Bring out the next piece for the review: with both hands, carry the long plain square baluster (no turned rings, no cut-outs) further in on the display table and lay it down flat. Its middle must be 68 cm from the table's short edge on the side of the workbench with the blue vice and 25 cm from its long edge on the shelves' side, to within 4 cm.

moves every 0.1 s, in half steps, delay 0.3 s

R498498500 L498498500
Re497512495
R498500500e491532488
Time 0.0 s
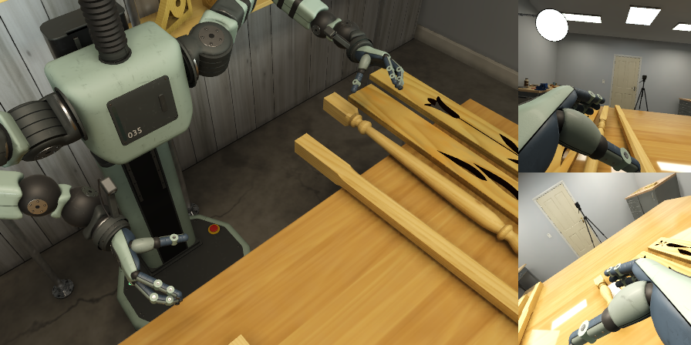C549 R459658342598522500497513401080t513490603i518589604m503590605r489590602e351617355 L557660455481536409417544534081t513510603i518411604m503411605r489410602e493634548

R496500501e489542486
Re491542488
Re494540489 L496498501
R498500502e494538491
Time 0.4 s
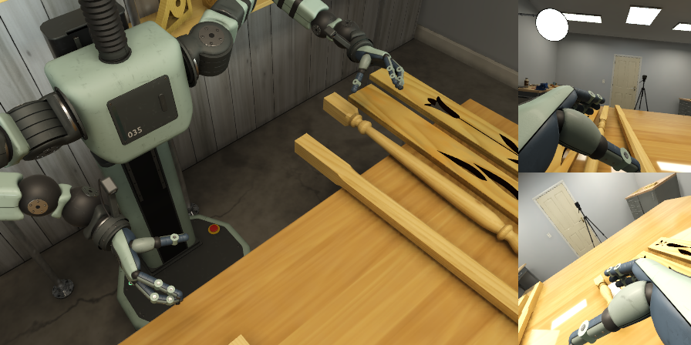C549 R459658342598522500497513401080t513490603i518589604m503590605r489590602e350621354 L557660455481536409417544534081t513510603i518411604m503411605r489410602e493634547

Re498536490
Re500536490
Re498538492
Re500536492
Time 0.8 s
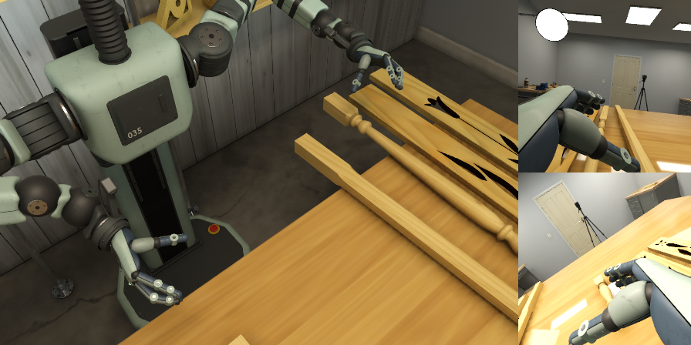C549 R459659342598522500497512401080t513490603i518589604m503590605r489590602e348629351 L557660455481536409417544534081t513510603i518411604m503411605r489410602e493635548

R500498502500498500500t500502501i500498501m500498500r500498500e501528496 L498498498500500498500t500498501i500502501m500502500r500502500
R509500502495496505500t500505501i500495501m500495500r500495500e511512494 L500500492501502494500t500496501i500505501m500505500r500505500
R519500504488492511500t500504501 L502502481503502485500t500496501r500505500
R537502509480482521500t500504500i500495500m500495500r500495500 L505506466505504474500t500496501i500505500m500505500r500505500
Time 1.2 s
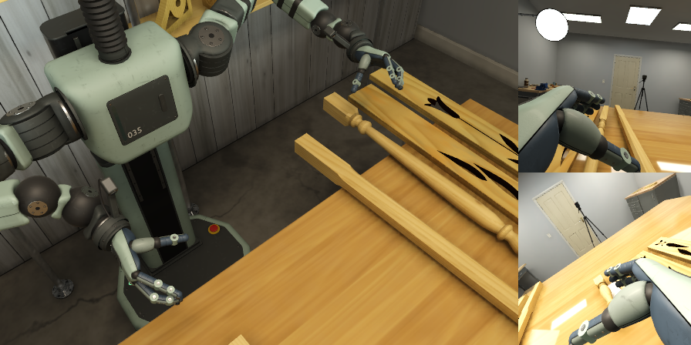C549 R459658342598522500497512401080t513490603i518589604m503590605r489590602e348637349 L557660455481536409417544534081t513510603i518411604m503411605r489410602e493634547

R554506513471476529500t500504500i500496500m500495500r500495500 L508508453507508464500t500496500i500503500m500501500r500505500
R568508520464470534500t500507501i500497501m500498500 L512510442509510455500t500488502i500506501m500503500
R578512529459464537500t500520501i500490501m500495500r500498500 L515512436512512450500t500499500i500501500m500502500r500501500
R579514536456460536500t500503500i500498500m500499500 L514512432514514450500t500498500i500502500m500501500r500501500
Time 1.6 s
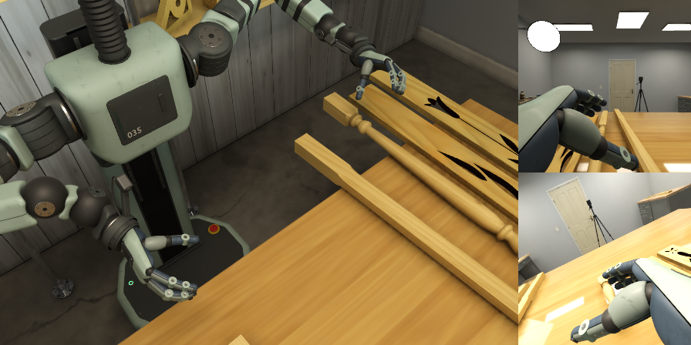C549 R465660344594534506506501400076t513495604i518582605m503584605r490584602e352638348 L559661450484541410425554538076t513506605i518418605m503416605r490416602e497636546

R581516544456456534500t500496499i500501499m500499500e582486491 L512510430516518450500t500487500i500508500m500504500
R579516553458456531500e585484496 L512512430516520450500t500502499i500499500m500502500
R578520561457454530500e588484502 L512514430516520452500t500497500i500501500m500503500
R578522569456452526500 L512514430519520453500t500508499i500495499m500499500
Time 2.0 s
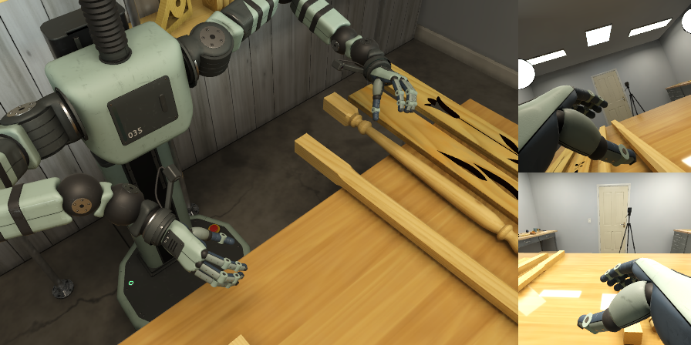C549 R482664351578561516537476410059t513506605i518576606m503580605r490581602e368633345 L563665435493555417453572551069t513500605i518421606m503418605r490419602e508640539

R576524578458450523500 L514514432519522453500m500499500
R571526585457448521500 L514514432521524455500i500497500
R567528592459448519500 L512518432523526456500
R562530601460446515500e593494535 L512518432523526456500
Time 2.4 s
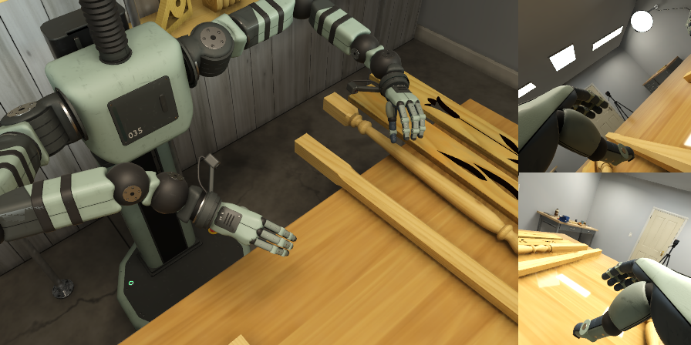C549 R499669365557581516571462440069t513498604i518580605m503580605r490581602e388629345 L567669420502567426490574567065t513499605i518421605m503420605r490419602e520646528

R558530608462444512500e591498542 L512520430524528458500
R551532616463442510500e590500550 L512522430526530460500
R546532621464442506500e586500557 L510526432529530461500
R539532627466440503500e583502564 L509528435529530463500
